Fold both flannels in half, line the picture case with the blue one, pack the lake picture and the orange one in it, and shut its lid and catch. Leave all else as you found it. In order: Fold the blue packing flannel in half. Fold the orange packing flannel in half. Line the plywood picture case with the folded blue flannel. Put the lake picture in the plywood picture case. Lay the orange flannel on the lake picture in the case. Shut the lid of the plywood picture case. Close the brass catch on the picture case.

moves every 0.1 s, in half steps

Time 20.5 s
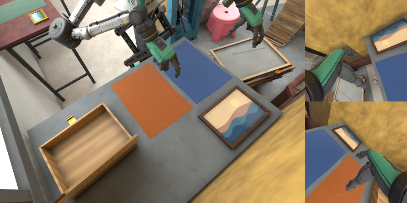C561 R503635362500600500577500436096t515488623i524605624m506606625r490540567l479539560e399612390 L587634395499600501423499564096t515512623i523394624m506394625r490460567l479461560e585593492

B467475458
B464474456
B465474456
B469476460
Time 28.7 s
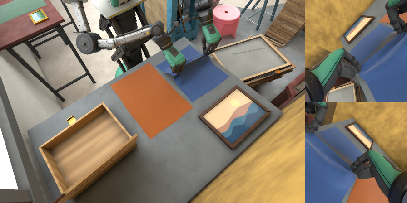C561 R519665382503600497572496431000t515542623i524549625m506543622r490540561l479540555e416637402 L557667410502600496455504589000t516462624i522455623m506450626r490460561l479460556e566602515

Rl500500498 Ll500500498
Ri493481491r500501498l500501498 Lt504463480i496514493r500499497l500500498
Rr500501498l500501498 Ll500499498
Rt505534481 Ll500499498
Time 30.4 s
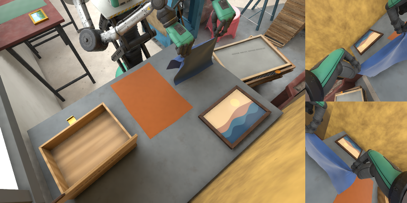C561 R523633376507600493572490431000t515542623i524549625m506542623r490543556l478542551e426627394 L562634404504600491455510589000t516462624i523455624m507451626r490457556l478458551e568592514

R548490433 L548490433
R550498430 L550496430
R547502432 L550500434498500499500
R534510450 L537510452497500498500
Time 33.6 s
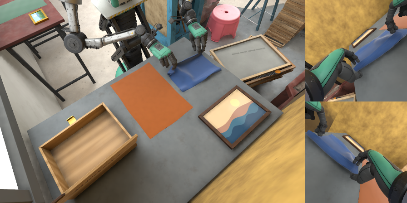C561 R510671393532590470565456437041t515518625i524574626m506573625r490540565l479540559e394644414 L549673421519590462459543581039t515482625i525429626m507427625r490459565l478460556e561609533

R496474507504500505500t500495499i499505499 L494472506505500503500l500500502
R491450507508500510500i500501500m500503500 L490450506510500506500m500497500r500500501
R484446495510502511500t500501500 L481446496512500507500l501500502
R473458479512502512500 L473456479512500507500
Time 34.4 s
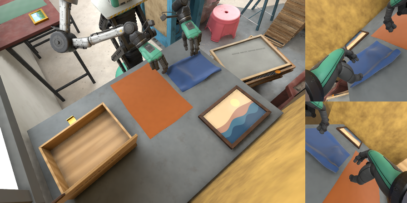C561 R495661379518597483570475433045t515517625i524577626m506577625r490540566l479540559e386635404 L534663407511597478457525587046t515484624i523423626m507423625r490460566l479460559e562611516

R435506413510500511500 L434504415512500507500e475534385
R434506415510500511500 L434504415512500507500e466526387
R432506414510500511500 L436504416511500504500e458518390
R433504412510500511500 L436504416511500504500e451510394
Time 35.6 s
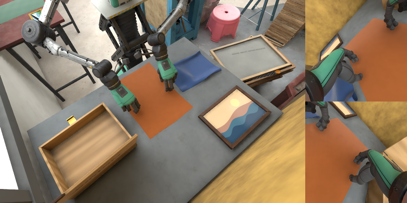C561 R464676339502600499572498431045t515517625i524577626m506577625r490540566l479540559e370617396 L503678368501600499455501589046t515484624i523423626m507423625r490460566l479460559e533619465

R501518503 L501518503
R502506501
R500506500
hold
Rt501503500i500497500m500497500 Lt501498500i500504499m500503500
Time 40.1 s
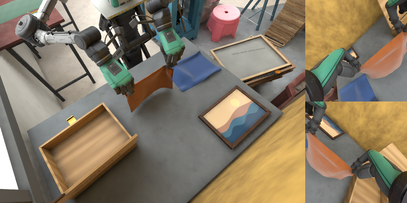C561 R470632331507600494572491431000t515537625i525549625m506551626r490543556l478542551e373608388 L508633360504600492455509589000t514461624i524451625m506458622r490457556l478458551e538603459

R551492433 L551492433498500499500
R552500431 L554498432
R545504439497502501500 L548504438
R529514459496502500500 L530514460496500500500
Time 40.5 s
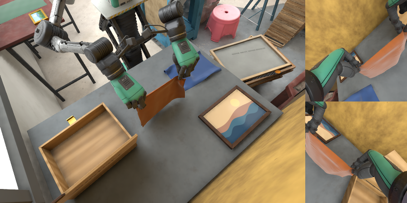C561 R480632317507600494572491431000t515537625i525549625m506551626r490543556l478542551e391611383 L518634346504600492455509589000t514461624i524451625m506458622r490457556l478458551e532599453

R510526483495500497500 L512526484494500499500
R489540510496500495500 L493540512495500497500e512520514
R475550531496500495500 L479550532495500497500
R468552542494500494500 L470554540493500496500
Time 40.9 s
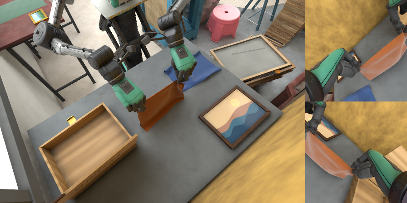C561 R479640319509599492572488431000t515537625i525549625m506550626r490543556l478542551e387614385 L517641348506599489455513589000t514461624i524451625m506458622r490457556l478458551e533603455

R467550544492500493500 L467552544493500496500
R466548545492500493500 L466550545490500497500
R466548545492500490500 L465548547489500496500
R465548547491500488500 L465548547488500493500
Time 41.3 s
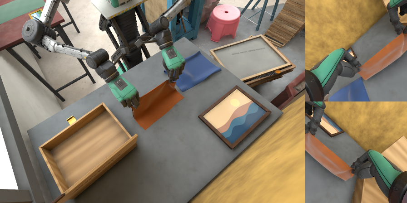C561 R471652330516597484570478432000t515537625i525549625m506550626r490543556l478542551e373615393 L509653358510597480456522587000t514461624i524451625m506458622r490457556l478458551e537612463

R463546548491500488500 L465548547488500493500e511532532
R463546548490498489500 L464546549488502493500
R466546550490498489500 L465546547488500493500
R466546550490498489500 L467548548488500493500
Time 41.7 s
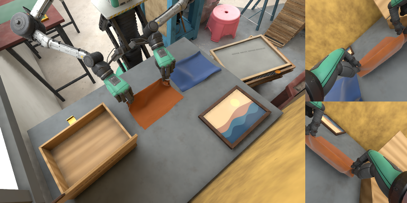C561 R463662340524594477568466435000t515537625i525549625m506550626r490543556l478542551e360612401 L502663368515594470457533584000t515461624i524451625m506458622r490457556l478458551e538620469

R466546550492498490500 L465548547487500495500
R466548550492500490500 L465548547487500495500e494530526
R468546546492500490500 L466544545488500493500e492526521
R478530529494500494500 L479526527
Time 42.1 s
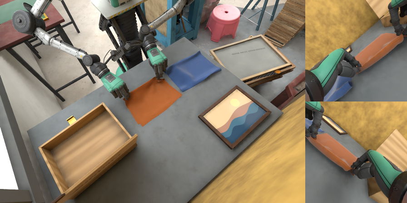C561 R457671349531590471565457437000t515537625i525548625m506550626r490543556l478542551e353616414 L495673378519590461459543581000t515461624i524451625m506458622r490457556l478458551e537627475

L493510508498500499500
L500500500
hold
hold
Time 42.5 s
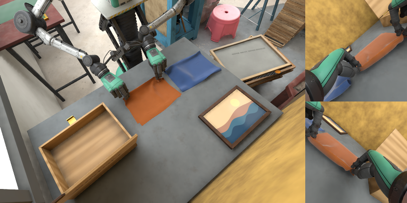C561 R456672349531590470565457438000t515537625i525548625m506550626r490543556l478542551e352618416 L495673378519590461459543580000t515461624i524451625m506458622r490457556l478458551e536628476

hold
hold
hold
R499500502t505540479i493482491m498482489 L500500500t505464481i494518491m498511492
R498498503t503524489i497494497m499494494r500499502l501499502 L498500503t503479490i498504498m500498498r500501502l500501501
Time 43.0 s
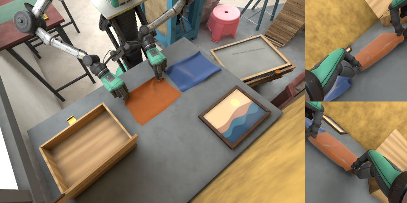C561 R456672349531590470565457437000t515537625i524549625m506550626r490543556l478542551e352618417 L495673378519590461459543580000t515461624i524451625m506458622r490457556l478458551e536628476

R497498505t500498498i501515502m500513499r500498506l500499503 L497498505t501504498i501485501m502478504r500501505l501502505
R497498505t500482499i500520500m500523500l500499505 L497498505t500520500i500478500m501470504r500502509l501502508
R497498505t500479500i501523499m500522501l500499504 L497498505t499525502i500478499m501479502r500502507l501502506
R497494505t500484501i499515499r500500502 L497494505t500518502i499486499m499487500l500501504
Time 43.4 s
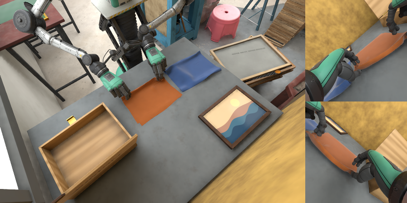C561 R455671350531590470565457437030t515524624i525568626m506571625r490541562l478540556e351617417 L494673379519590461459543580030t515475624i524430626m507431626r490459564l479461558e537628476

R494474506502500504500t500495500i499507500m500504500r500500502l500500502 L494474506505500503500t500506501i499495500r500500502
R494452510508500507500i499501500r500500502 L494454510510500506500r500500501
R504448516510500511500r500500502l500500502 L503450518513500505500t500499500i500501500
R520456526512500512500r500500502e504444454 L518456525513502505500e532476509
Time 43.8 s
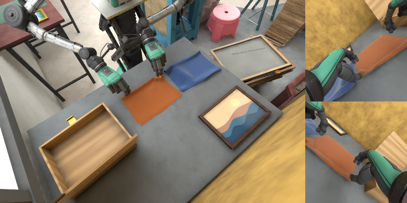C561 R455663353527593474567463436041t515519624i524574625m506575625r490541564l478540558e349608412 L493665382517593467458537583041t515481625i523425626m506426625r490459566l479461559e539626476

R542472539512500512500l501500501 L544472535515504506500e547474530
R562490548509498512500l501499501 L568490547515506506500e558474555
R577500555509498512500 L580500554515508506500e564472572
R585504561510496511500 L585504557515508506500e562468580
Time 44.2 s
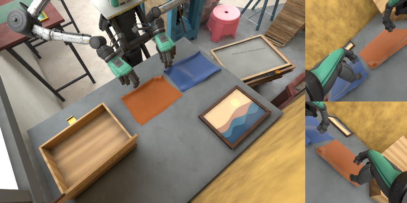C561 R467661363518597482570474434041t515519624i524574625m506575625r490541565l479539559e357614406 L506662391511597477461526588040t515481625i524426625m506426625r490459566l479461559e551620487

R588506563510496511500 L589506557515508506500e555464584
R589504562510496511500r500500501 L589506557513508505500e548460584
R587504561510498511500 L589504557513508505500e539456583
R586506562509498512500 L589506557515508506500e531454581
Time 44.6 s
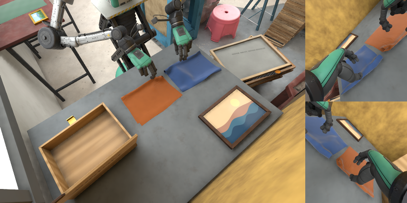C561 R486662377511599490574485434041t515519624i524574625m506575625r490541566l479539560e378632404 L525664404506599486466515593040t515481625i524426625m506426625r490459566l479461559e561612505

R586506562509496512500 L589506557515508506500
R585508561510496511500 L586508555515508506500
R577516555510498511500 L579514551513508505500
R564528545508498510500 L568526542511506504500
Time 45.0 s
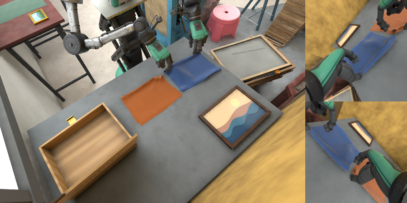C561 R503665390502600498576497435041t515519624i524574625m506575625r490541566l479539560e401640406 L543666417501600497471503596040t515481625i524426625m506426625r490459566l479461559e565603521

R538544529 L542546527
R513558513e503508511 L516560512
R501552503 L502552504
R498536499 L498534499
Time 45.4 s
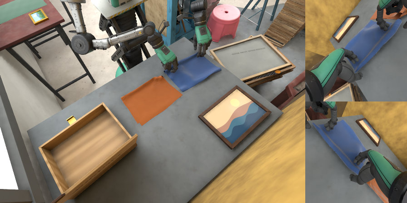C561 R509675394499600500577500436041t515519624i524574625m506575625r490541566l479539560e406643408 L549677421500600500473500596040t515481625i524426625m506426625r490459566l479461559e564604523

R498516499 L498516499500500500500
hold
hold
hold
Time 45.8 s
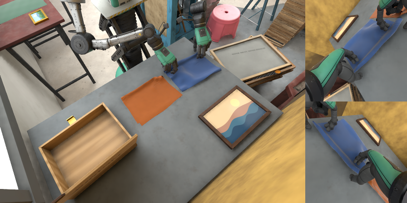C561 R509676394500600499577499436040t515519624i524574625m506574625r490541566l479539560e405643409 L549678420500600499473501596039t515481625i524426625m506426625r490459566l479461559e564605523

R494506506 L495506509
R490506513 L491506516t500500499m500498501
R487506518 L489506519
R486504520 L488506521m501499501
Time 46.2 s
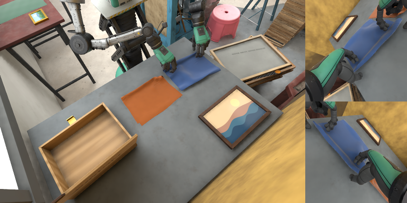C561 R507677397501600499577499436041t515519624i524575625m506575625r490541566l479539560e404643410 L548678423500600499473501596041t515481624i524426625m506424625r490459566l479461559e564605525

R486504520i500499501 L488506521m501500501
R490504517 L488506516t500500501
R493506512m501499501 L491508511m500501501
R495506504i500498500
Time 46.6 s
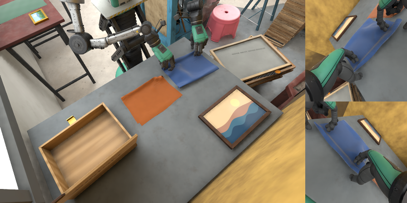C561 R506676399501600499577499436042t515519624i524576626m507575626r490541566l479539560e402644411 L546678425500600499473501596041t515481625i524426625m507424625r490459566l479461559e564604527

Lm500502501
Ri500498499m500499500 Lm500502500
R496506502i500498499 L499508506m500503500
R491506511i500498499 L492508514
R486506520 L487508522e500492507
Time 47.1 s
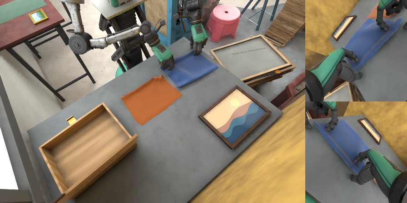C561 R505676401501600499577499436040t515519624i524574625m507574625r490541566l479539560e401644411 L545678426500600499473501596039t515480625i524426625m507425625r490459566l479461559e564604528

R484504523m499500500 L485508526
R483504525 L485508526t500502500
R483504525 L484508528
R485504521 L485508526503500502500
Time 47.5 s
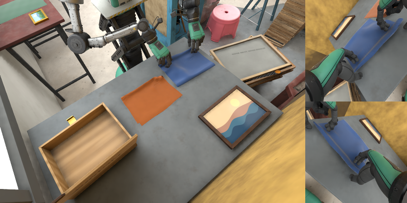C561 R502677406501600499577499436040t515519624i524573625m506574625r490541566l479539560e399645413 L542678431500600499473501596039t515480625i524426625m507426625r490459566l479461559e564602531

R489504515i500500501 L490508517m499501501
Lt500501499
R499504502
Rm501500501 Lt500499500
Rt500502500i500496499m501497500 L500508504t500498500i500503500m500503500
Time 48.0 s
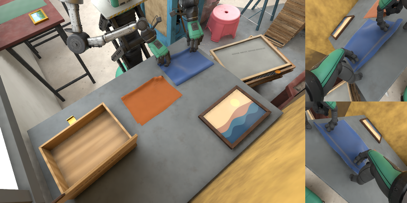C561 R501676407501600499577499436040t515519624i524574626m506574625r490541566l479539560e398645413 L541678432500600499473501596040t515481624i524426625m506426625r490459566l479461559e563602532

Rt500504500i500494500m500495500 Lt500496500i500505500m501505500
R500506500t500504500m500495500 L501508503t500496500
Rt500504500i500495500m500495500 Lt500496500i500505500m500504500
Rt500504500i500494500m500495500 Lt500497500i500505500m500504500
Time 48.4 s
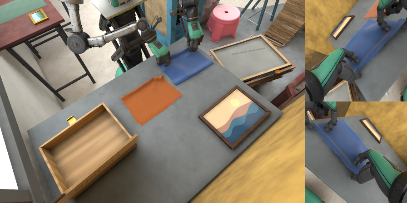C561 R501676407501600499577499436030t515524624i524568626m506568625r490541566l479539560e398645413 L541678432500600499473501596030t515476624i524431625m506431625r490459566l479461559e563602532

Ri500494500m500495500 Lt500497500i500505500m500504500
Rt500504500i500494500m500495500 Lt500497501i500505500m500504501
Rt500504500i500493500m500495500 Lt500497501i500505500m500504501
Rt500504500i500493500m500495500 Lt500496500i500505500m500504500
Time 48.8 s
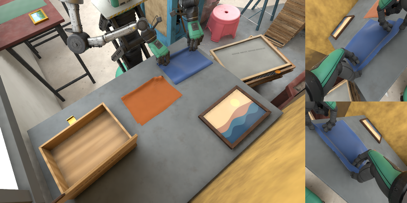C561 R501676407501600499577499436019t515528624i524561626m506562625r490541566l479539560e398645413 L541678432500600499473501596022t515473625i524437626m506436625r490459566l479461559e563602532

Rt500504500i500493499m500495500 Lt500494500i500505500m500504501
Rt500504500i500493499m500495500 Lt500494500i500505500m500504501
Rt500504500i500494500m500495500 Lt500494500i500506500m500504501
Rt499504500i500495500m500495500 Lt500493499i500506500m500502500
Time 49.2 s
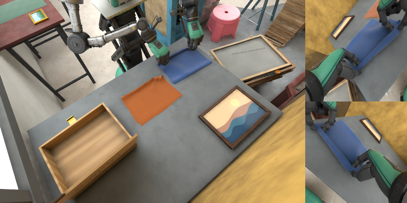C561 R501676407501600499577499436008t516532624i524554626m506556625r490541566l479539560e398645413 L541678432500600499473501596013t515469625i524442626m506439626r490459566l479461559e563602532

Rt499505500i500494499m500495500 Lt500492499i500507500m500500499
Rt500505500i500494499m500495500 Lt499492499i499507499m500499500
Rt500506500m500495500 Lt499494500i499503499
Rt500507500m500494500 Lt499494500
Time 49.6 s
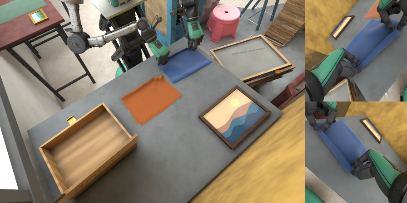C561 R501676407500600499577499436002t515534625i525550626m507552626r490541566l479539560e398645413 L541678432499600499473501596006t516463625i524446626m506439625r490459566l479461559e563602532

Rt500510497i498495498m499495498r500500499 Lt499493499
Rt502527489i495487494m498487493r500500497l500501498 Lt500490497i499508498m500504499
R498508499502500501500t504540480i492481491m497481489l501500497 Lt502477489i497516494m499511495r500500498l500499498
Rt506542477i491481490m498480488r500500497l501500497 Lt504466481i494522491m499517492r500500497l501500497
